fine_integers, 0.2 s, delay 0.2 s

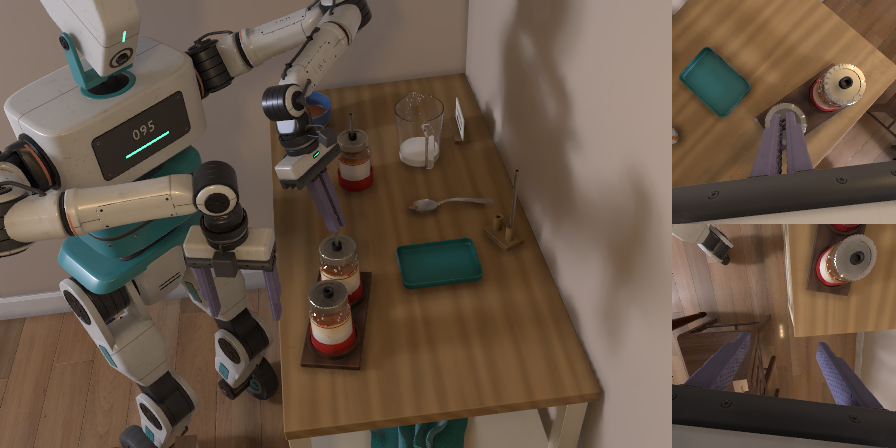R 514 -106 256, 0 0 -100, 82 57 0, 92. L 454 172 212, 34 4 -94, 14 -99 1, 6. Base. Camera 1215 -547 1163, -54 51 -67, 73 67 -8
51406,-10627,25629,-14589,-27807,-52,9225,45415,17214,21229,-30720,-2229,-5442,646,0,0,0

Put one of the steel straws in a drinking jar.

51407,-10626,25627,-14588,-27806,-51,9225,45408,17208,20268,-30717,-2227,-5445,442,-2,7,4
